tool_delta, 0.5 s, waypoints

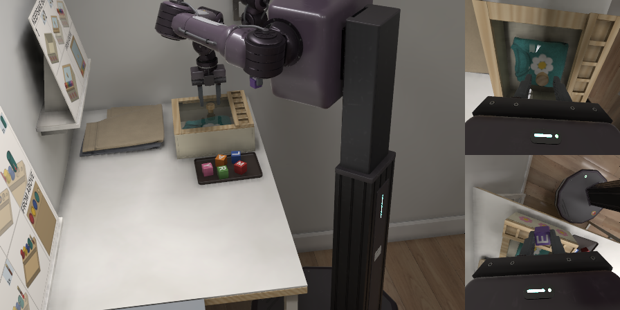R 33 909 1953, 0 100 0, 55 0 -84, 29. L -122 963 1917, 0 100 0, 99 0 13, 44. Base. Camera 1096, -3 52 85, 100 5 0

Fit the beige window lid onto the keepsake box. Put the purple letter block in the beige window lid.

R500500500500500500472 L464483462500500500506 B500500500
